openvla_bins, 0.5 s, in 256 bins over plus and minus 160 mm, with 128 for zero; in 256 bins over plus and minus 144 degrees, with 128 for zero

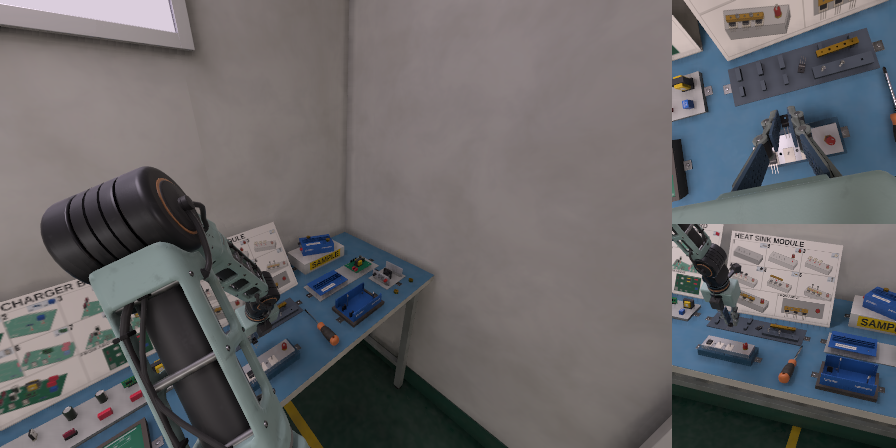R -251 338 745, -30 67 68, 74 -29 61, 15. Base. Camera 1570, 0 -91 -42

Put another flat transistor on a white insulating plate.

153 156 96 128 129 128 0 128 128 128
